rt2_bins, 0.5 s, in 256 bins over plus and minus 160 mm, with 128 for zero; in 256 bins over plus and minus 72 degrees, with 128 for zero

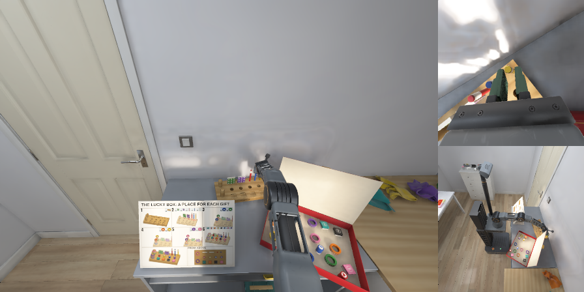R 788 -118 120, 61 -22 -76, -35 -94 0, 17. Base. Camera 30 167 808, 85 1 -53, 1 -100 0

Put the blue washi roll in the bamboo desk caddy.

0 66 144 151 128 147 129 105 128 128 128
